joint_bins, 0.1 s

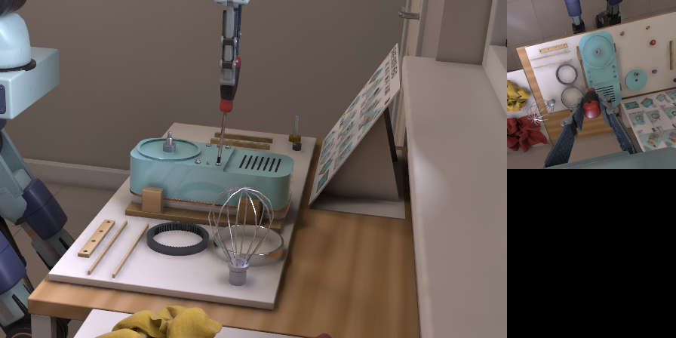R joints 3 24 -18 93 8 65 -23, 508 -137 1022, 0 1 -100, -1 100 1, 31. Torso joints 329. Base. Camera 685 -1514 1366, -8 93 -35, 99 11 6

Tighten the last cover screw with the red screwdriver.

127 128 125 128 130 128 142 40 128 128 128 128
